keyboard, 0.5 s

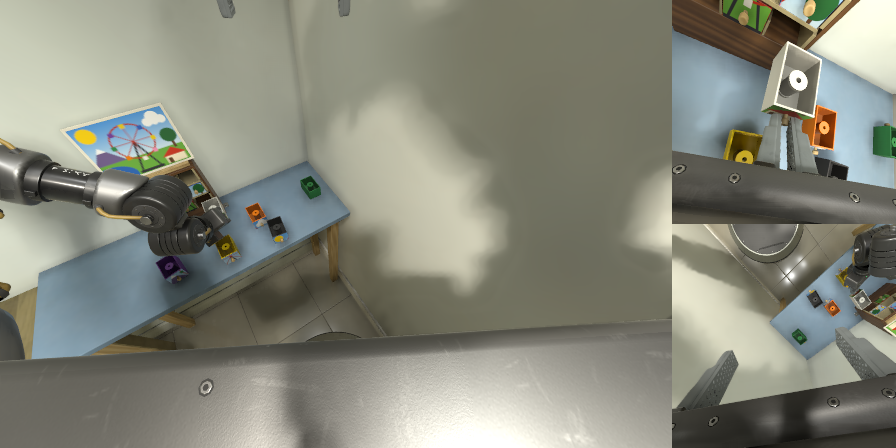R -52 65 318, 0 100 0, -100 0 -6, 110. L -337 537 357, -14 74 66, 80 -31 52, 8. Base. Camera 636, 0 84 55, 100 0 0

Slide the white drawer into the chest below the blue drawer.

L> a21 f2 w7 x3
